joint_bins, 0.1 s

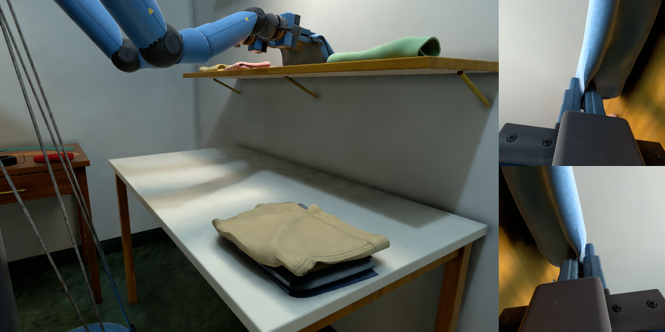R joints -15 32 81 -27 -34 -65, 815 -75 491, 99 0 -14, 14 0 99, 10. L joints -15 32 81 -27 -34 -65, 814 79 491, 99 0 -14, -14 0 -99, 9. Torso joints 835. Base. Camera 59 -899 350, 52 82 -25, 84 -54 0

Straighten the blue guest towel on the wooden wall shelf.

128 126 132 131 123 125 20 127 126 132 130 123 125 19 128 128 128 128
